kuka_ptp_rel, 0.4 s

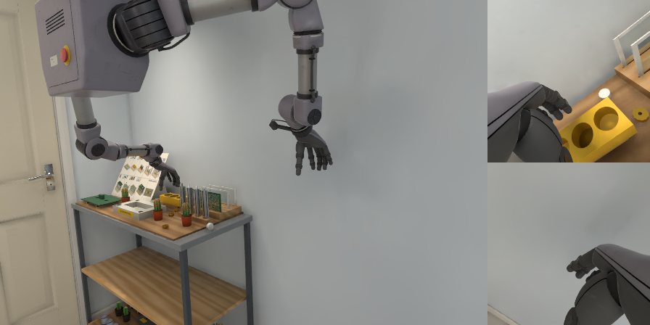R joints -65 130 103 -25 -23 153, 488 -386 280, 0 0 -100, 100 0 0, 96, tips 15 -12 123, 26 105 124, 5 106 125, -16 106 122, -40 102 103. L joints 9 22 76 26 -49 -7, 521 436 119, 0 0 -100, -100 0 0, 85, tips 15 3 125, 25 -97 125, 5 -97 125, -15 -97 122, -38 -96 106. Torso joints 699. Base. Camera -399 -882 453, 75 65 -14, 65 -76 -4

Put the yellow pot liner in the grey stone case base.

R: PTP_REL {A1 0.06, A2 0.13, A3 -0.18, A4 -0.09, A5 0.14, A6 0.24}
L: PTP_REL {A1 2.49, A2 -0.98, A3 -4.66, A4 0.22, A5 1.92, A6 -2.09}
L: GRIP(84.8)
